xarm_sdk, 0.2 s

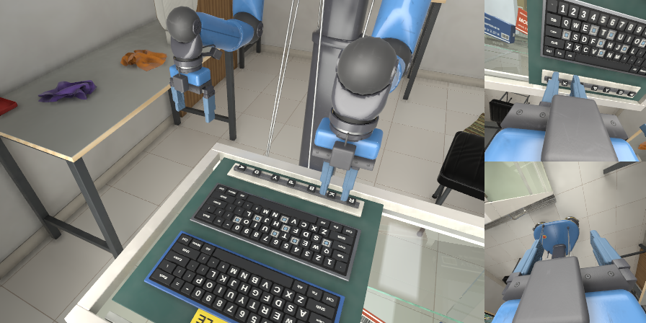R 437 -175 1017, 1 0 -100, 0 -100 0, 94. L 556 262 1067, 6 0 -100, 17 -98 1, 26. Base. Camera 978 360 1485, -62 -44 -66, -56 83 -2
right.set_servo_cartesian([437.0, -174.8, 1017.1, 179.9, -0.6, 0.1])
right.set_gripper_position(850)
left.set_servo_cartesian([556.3, 261.5, 1067.4, 179.5, -3.4, 10.0])
left.set_gripper_position(234)
base.move(0.0, 0.0, 0.0)

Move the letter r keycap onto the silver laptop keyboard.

right.set_servo_cartesian([437.4, -175.5, 1016.8, 180.1, -0.5, 0.0])
left.set_servo_cartesian([544.1, 271.9, 1055.1, 179.9, -1.9, 9.7])
base.move(-0.2, 0.3, 0.0)
